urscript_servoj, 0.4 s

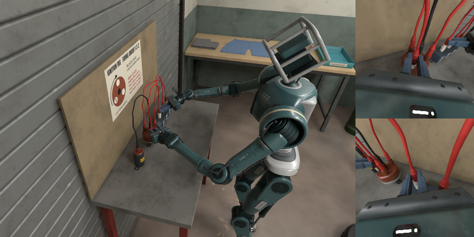R joints 45 32 -48 66 -80 23 -52, 686 -156 115, 73 61 -31, 64 -77 0, 14. L joints 43 23 -48 73 -116 20 -21, 669 56 119, 73 -61 -30, -64 -77 0, 14. Torso joints 476. Base. Camera 274 1080 1012, 19 -78 -60, -97 -25 2
servoj([0.7892, 0.5525, -0.8431, 1.1556, -1.3923, 0.3982, -0.9152]) # right
rq_move(222) # right
servoj([0.7425, 0.3937, -0.8361, 1.2694, -2.0329, 0.3542, -0.3584]) # left
rq_move(222) # left
set_torso([0.476])
set_base([0.000, 0.000, 0.0000])

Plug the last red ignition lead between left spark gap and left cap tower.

servoj([0.7898, 0.5583, -0.8461, 1.1627, -1.3948, 0.4011, -0.9064]) # right
rq_move(254) # right
servoj([0.7408, 0.3954, -0.8307, 1.2785, -2.0449, 0.3598, -0.3485]) # left
rq_move(254) # left
set_torso([0.477])
set_base([0.000, 0.000, 0.0002])
